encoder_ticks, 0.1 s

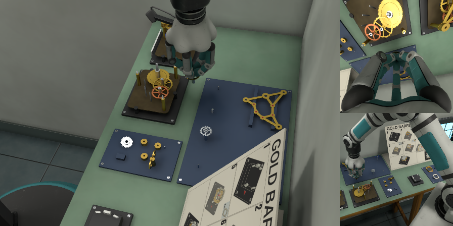R joints 2 40 99 0 41 12, 617 -22 92, 0 0 -100, 97 -24 1, 3, tips 0 -9 146, 10 -3 145, 6 8 145, -5 8 145, -9 -3 146. Torso joints 768. Base. Camera 421 -609 711, 14 61 -78, 95 -30 -6
2074,2506,3169,2044,2512,2181,3,0,-9,146,10,-3,145,6,8,145,-5,8,145,-9,-3,146,768,0,0,2048

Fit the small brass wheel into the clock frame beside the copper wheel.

2075,2432,3280,2044,2480,2183,0,0,-6,144,6,-2,143,2,3,142,-4,5,143,-3,-1,142,768,0,0,2048
